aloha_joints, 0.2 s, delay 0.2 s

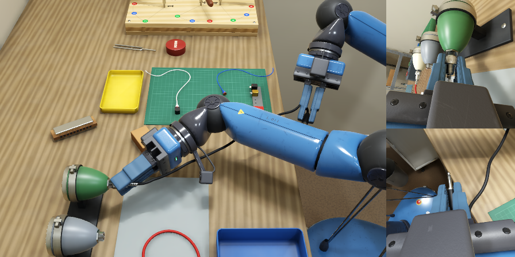R joints 17 -25 139 51 -101 -67, 327 -115 81, 30 70 -64, 92 -40 0, 11. L joints -34 31 57 -75 -68 14, 701 43 72, 80 55 -25, -3 -38 -92, 18. Torso joints 609. Base. Camera 593 554 709, -3 -71 -70, -100 4 0
[-0.587, 0.534, 0.992, -1.314, -1.189, 0.251, 0.19, 0.304, -0.430, 2.426, 0.887, -1.764, -1.178, 0.12, 0.609, 0.000, 0.000, 0.000]

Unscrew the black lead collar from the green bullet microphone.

[-0.453, 0.419, 1.422, -0.612, -1.131, 0.261, 0.08, 0.306, -0.431, 2.427, 0.888, -1.765, -1.178, 0.00, 0.609, 0.000, 0.000, 0.000]
